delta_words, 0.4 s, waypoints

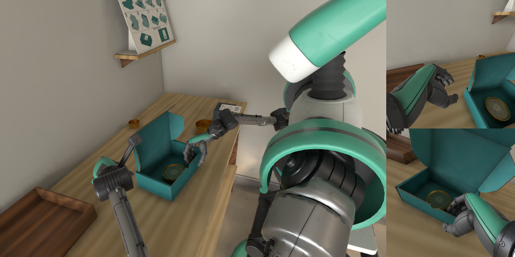R -6 571 674, -15 94 -31, -91 -1 42, 32, tips 15 23 124, 21 70 125, 4 70 126, -12 70 121, -28 72 109. L -217 453 497, 19 76 62, 89 14 -43, 31, tips 15 -24 124, 21 -70 125, 4 -70 125, -13 -71 121, -28 -72 109. Base. Camera 628, -1 52 85, 100 1 0

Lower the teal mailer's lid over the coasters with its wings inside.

R right 28 up 75 away 51 tipnear 3 cw 4 tipleft 1t500500500i499500500m500500500r500500500l500499500 L right 0 open 1t500501500i500499500m500500500r500500500l500500500 B500500500
